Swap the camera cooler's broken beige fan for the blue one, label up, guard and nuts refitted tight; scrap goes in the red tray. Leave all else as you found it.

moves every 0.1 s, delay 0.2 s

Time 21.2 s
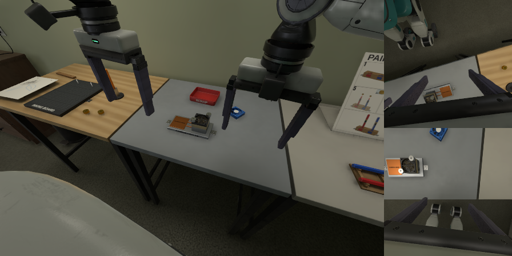C544 R538569315500600500589500453128e589512260 L458559333500600500411500546128e393498296 E528544

hold
E490501
E464502
E432504
E406505
E398506
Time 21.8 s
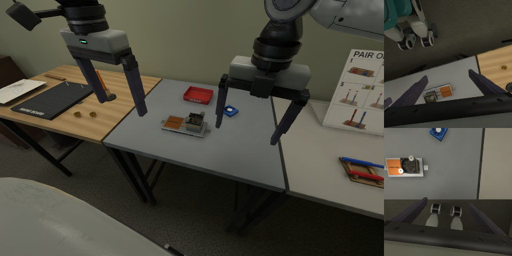C544 R531569318500600500592500461128e586512268 L450559330500600500408500539128e388498287 E523544

E410505
E440504
hold
hold
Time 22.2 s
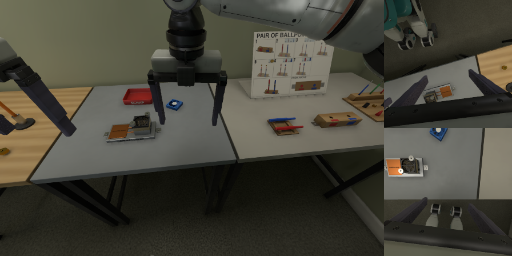C545 R494569323500600500600500500128e565512299 L414559302500600500400500500128e374498238 E500546

hold
hold
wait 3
B500500506
B501500519
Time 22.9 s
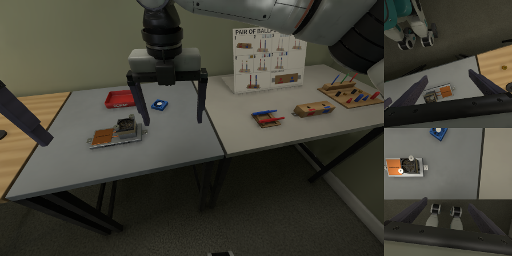C546 R488569322500600500600500507128e560511303 L410559296500600500400500493128e374498230 E496546

B501500533
L499500499 B501500546
R499500500 L499500499 B502500556
L499500499 B502500565
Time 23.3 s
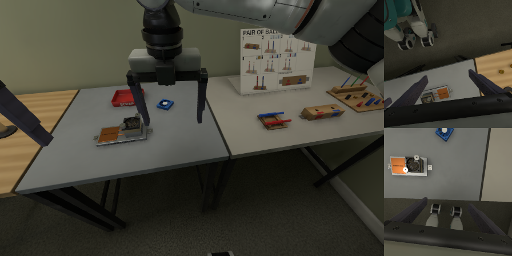C546 R488569322500600500600500507128e560511303 L409559296500600500400500493128e374498230 E496546

R499500500 B502500570
B502500573
B502500573
R500500500 L500500500 B502500571
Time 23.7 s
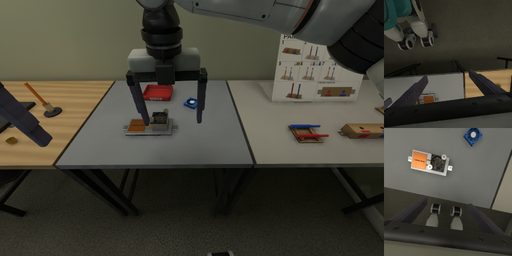C546 R488569322500600500600500507128e557511305 L409559295500600500400500493128e373498226 E496546

B502500565
B502500556
B502500545
L501500501 B501500532
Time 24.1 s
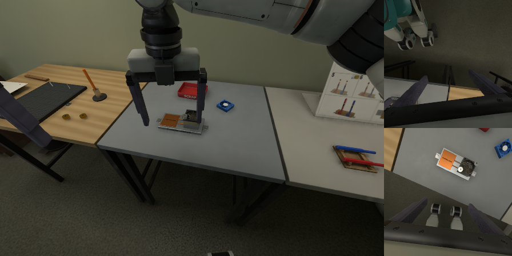C546 R487569322500600500600500507128e559511303 L409559295500600500400500493128e374498229 E496546

R501500500 B501500519
B502500505
R502500501 L501500501 B511500493
B524500484
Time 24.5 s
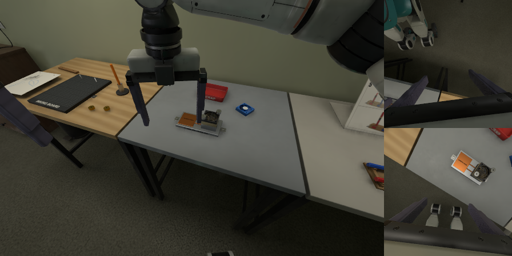C546 R488569322500600500600500507128e559511303 L409559296500600500400500493128e374498230 E496546

B538500477
B549499471
B556498466
L501500501 B560498463
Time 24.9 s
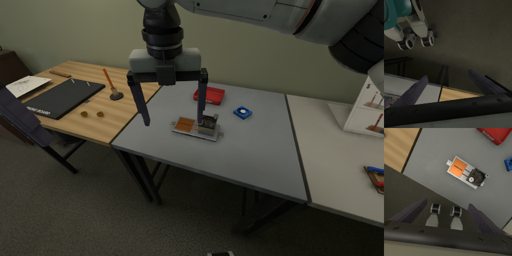C545 R488569323500600500600500507128e560512304 L410559296500600500400500493128e374498230 E496546

B560498463
B556498465
B549498470
B539499476
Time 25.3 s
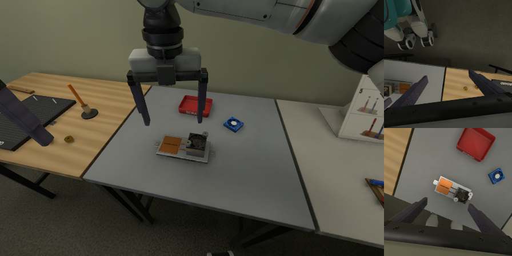C546 R488569322500600500600500507128e560511303 L410559296500600500400500493128e374498230 E496546

B527500483
L499499498 B513500491
hold
hold
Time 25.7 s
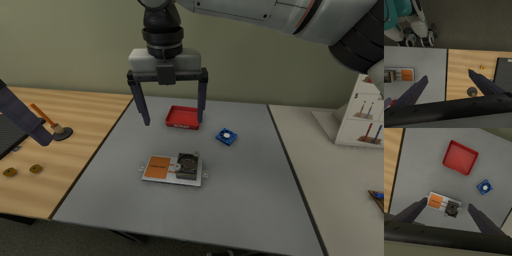C546 R488569322500600499600500507128e560511303 L410559296500600499400500493128e374497230 E496546

hold
hold
hold
hold
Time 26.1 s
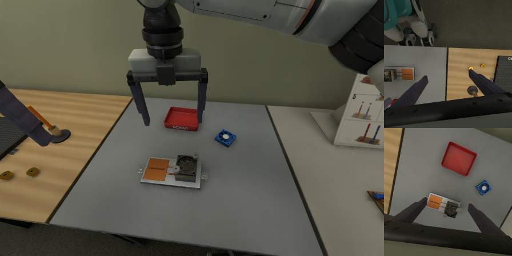C545 R488569323500600500600500507128e560512304 L409559296500600500400500493128e374498230 E496546

hold
L499500500
L498500499500501500500
L496499498500502499500
L495499498501503499500e499501493
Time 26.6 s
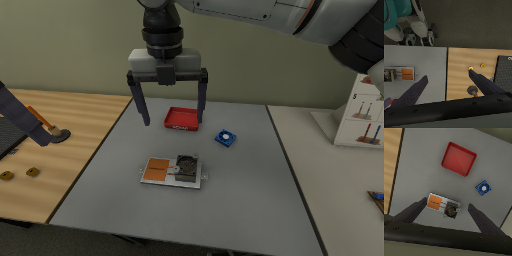C546 R488569322500600500600500507128e560512303 L409559296500600500400500493128e374498230 E496546

L494499498501504499500e499500491
L493498496501505499500e498502491
L491499496501505499500e496505489
L490499495502506498500e496506488
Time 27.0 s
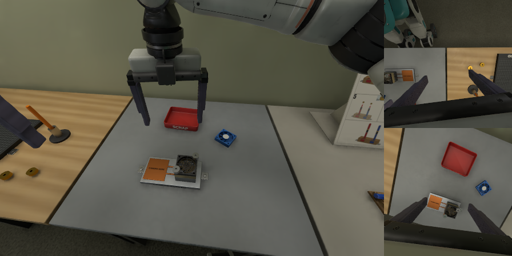C546 R488569322500600500600500507128e560512303 L407558295502600501400502498128e373499227 E496546

L489499494502508498500e496507487
L489500494502509498500e495509486
L490501494502510497500e495510486
L490502493502511496500e495511486
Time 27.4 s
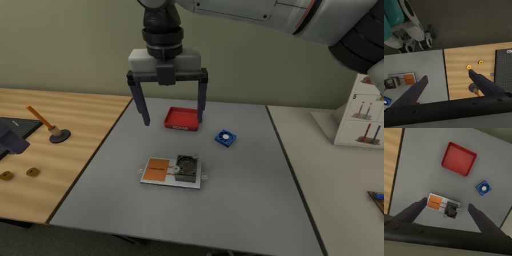C546 R488569323500600500600500507128e560511303 L402558292505600504400505509128e371502222 E496546

L491502493503513496500e495513486
L493503494504514496500e495515487
L494505494504515496500e495516488
L496506494504517496500e495518490
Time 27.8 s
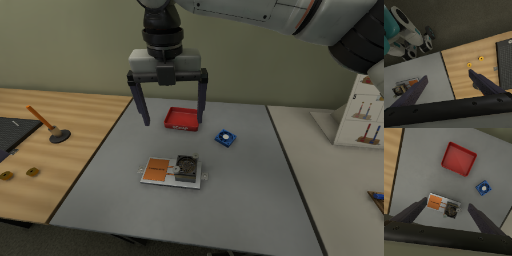C546 R488569323500600500600500507128e560512303 L398559290512599507404510527128e369507216 E496546

L498506496505519496500e495519492
L501507497506520495500e495520494
L503507498506522495500e495520497
L506508500507524496500e495521500
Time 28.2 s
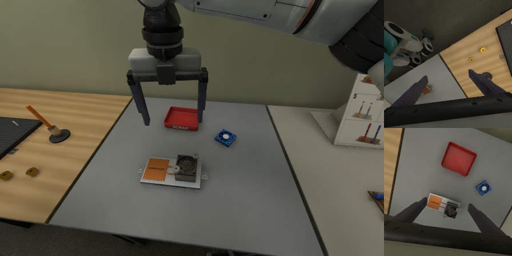C546 R488569323500600500600500507128e560511303 L397560288520598509414513549128e367515211 E496546

L508508501508525496500e495523502
L511507502509526496500e496521507
L513506504509527497500e496519509
L515505505510529498500e496518513
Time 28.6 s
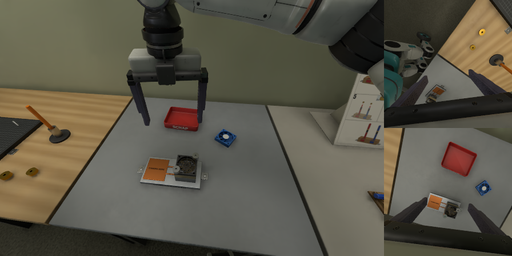C546 R488569323500600500600500507128e560512303 L400564288532594511441511580128e364525211 E496546

L516504506510530498500e496517515
L517503506511530499500e497513517
L517502507511531499500e499511518
L518500507511531500500e499509520
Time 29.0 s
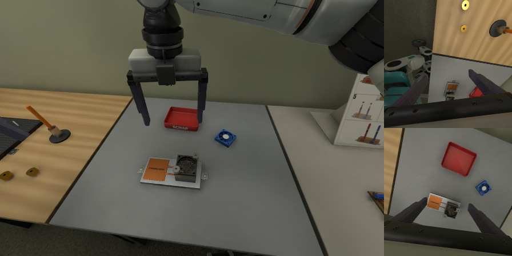C546 R488569323500600500600500507128e560511303 L407566290540591508482499598128e363533216 E496546

Re500499499 L518499507512531501500e500504520
L517498506512532502500e502500520
Re500499499 L517495506512534504500e502495522
L515496506511532504500e503492521
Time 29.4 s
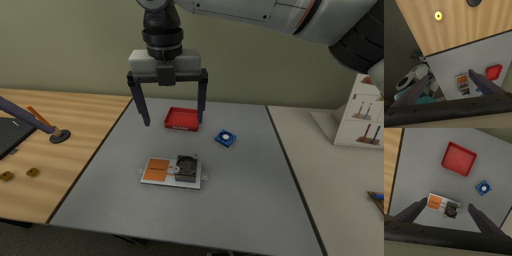C546 R488569322500600500600500507128e560511303 L414567293542590505526483595128e363537224 E496546

L513495505511531505500e503492518
L511494504510530505500e504488518
L509494503509528506500e504487516
L506494503508526506500e504484512
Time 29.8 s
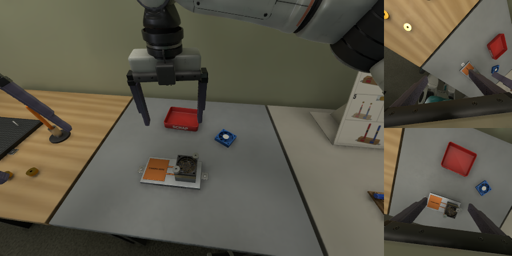C546 R488569323500600500600500507128e560511303 L420565295538592501565473571128e364534233 E496546

L504495502507525507500e504483510
L502493502506524507500e505482510
L501493502506522507500e505482508
L499493502505520507500e505483506
